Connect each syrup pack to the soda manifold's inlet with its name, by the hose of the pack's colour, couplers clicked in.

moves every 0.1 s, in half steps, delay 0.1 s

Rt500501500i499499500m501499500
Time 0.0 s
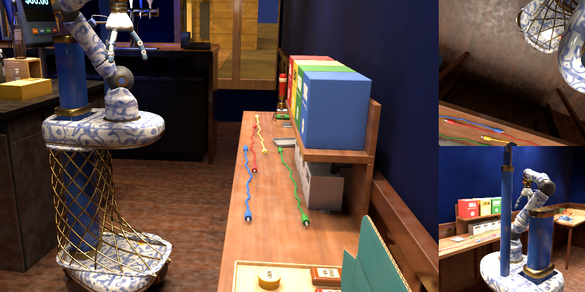C517 R419539626501600500519500598142t500418647i571541647m429541647e357499674

Rt500506500i492495501m508495501
Rt500521505i476486506m524486506
Rt500522504i470483505m530483505
Rt500521502i471483502m529483502
Rt500514500i473484499m527484499
Rt500512499i476486498m524486498
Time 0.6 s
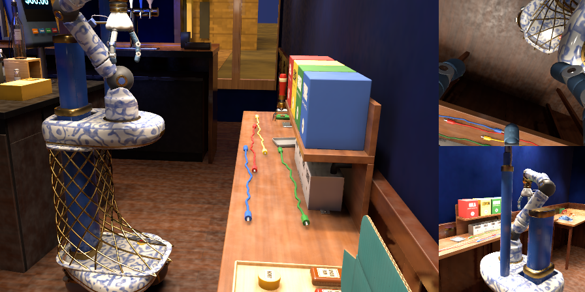C517 R419539626501600500519500598087t500442651i542524652m458524652e357499674

Rt500513497i479488497m521488497
Rt500511496i480489495m520489495
hold
hold
Ri497498499m503498499
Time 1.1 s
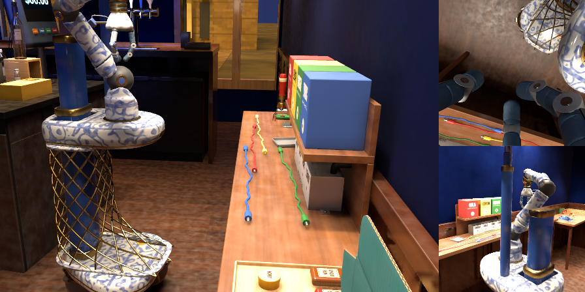C517 R419539626501600500519500598026t500460647i510506647m490506647e357499674

hold
hold
B501498500
B504492500
B507484500
B511475500
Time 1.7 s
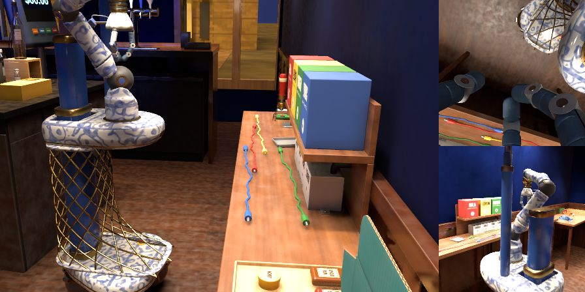C517 R419538626501600500519500598021t500461646i508504647m492504647e357499673

B514467500
B518460500
B521454500
B524448500
B525443500
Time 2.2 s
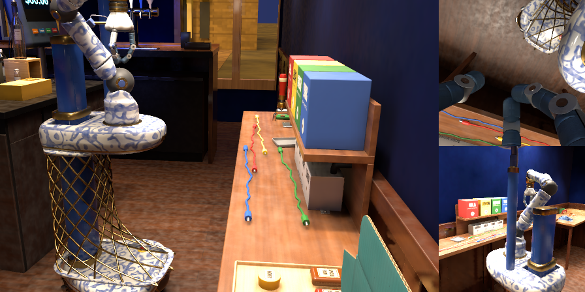C517 R423539606501600500519500598021t500461646i508504647m492504647e361499654

B527439500
B528436500
B530433500
B530433500
B530433500
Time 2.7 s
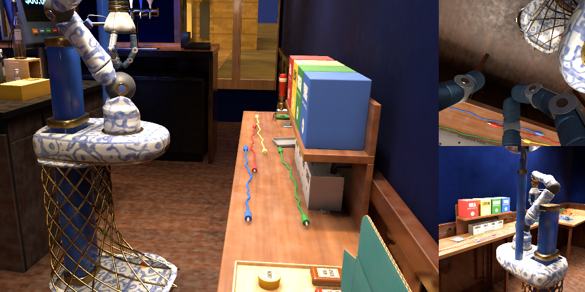C517 R431539572501600500519500598021t500461646i508504647m492504647e369499620

B529434500
B528436500
B527440500
B525445500
B522450500
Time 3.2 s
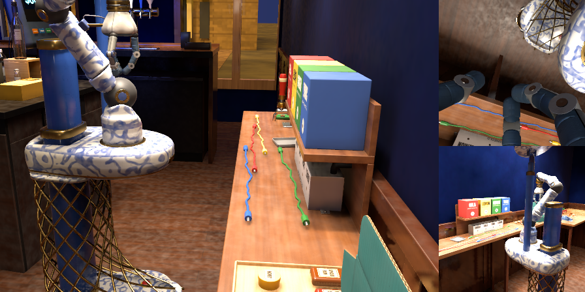C517 R439539539501600500519500598021t500461646i508504647m492504647e377499584

B519456500
B516463500
B513471499
B510479500
B506487500
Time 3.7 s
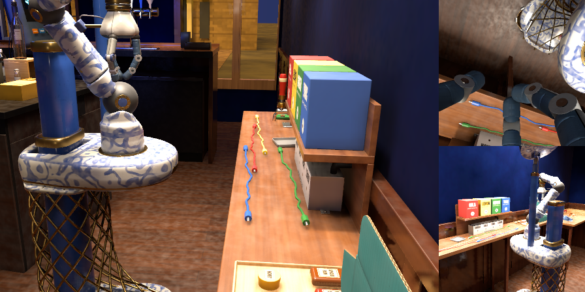C517 R445539513501600500519500598021t500461646i508504647m492504647e382499561

hold
hold
hold
hold
hold
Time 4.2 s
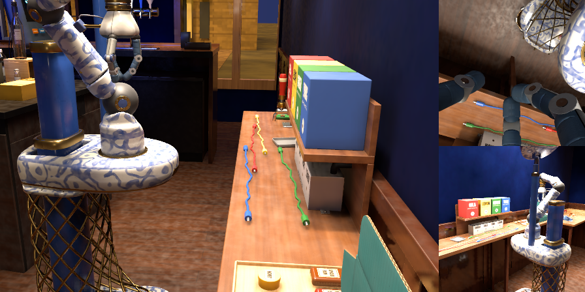C517 R445539510501600500519500598021t500461646i508504647m492504647e383499558

hold
hold
R503498500
R514492505496496499500
R534482513489490500500e519484518
R560474524482482499500e533472532
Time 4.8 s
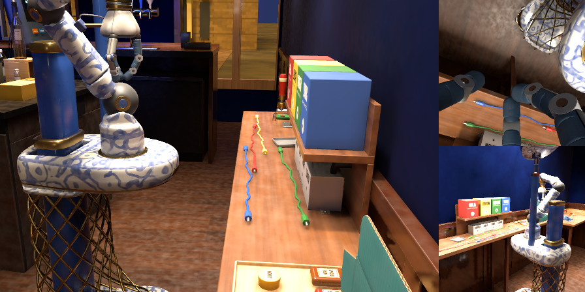C517 R446538510501600500519500598021t500461646i508504647m492504647e384499558

R587468536476474499500e549464541
R611470548472464501500e563460547
R637482562472456503500e580458552
R660502578472448506500e597460554
R678530595475440509500e612466554
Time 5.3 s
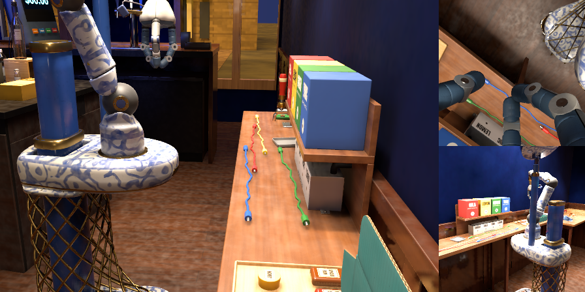C517 R471531520503597478492522597021t500461646i508504647m492504647e398490569

R685566613482434513500e623474548
R684606629490430516500e634484539
R669644642500428517500
R645672655513426518500e640512515
R614688667524428518500e639526502
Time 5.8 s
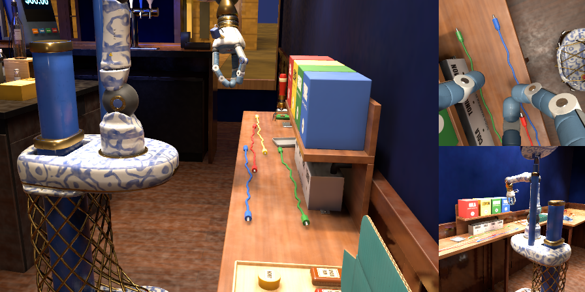C517 R516552550506594468437529572021t500461646i508504647m492504647e432484580

R579694672536434515500e630536486
R547682677544442512500e618544477
R518656678548450510500e605550468
R500626671551458507500e592554461
R488594660552468503500e577552457
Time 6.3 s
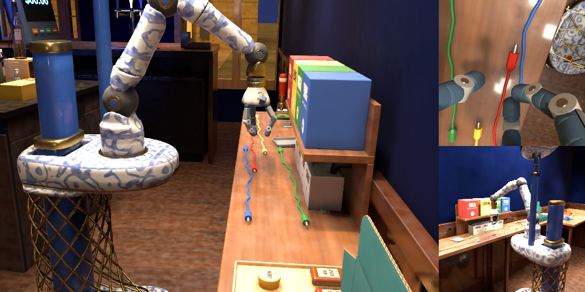C517 R534595591503600495407504535021t500461646i508504647m492504647e466494577

R482562640550476500500e561548456
R482536618542482499500e547544459
R485518591535488498500
R490508565525494499500
R495502537517496500500
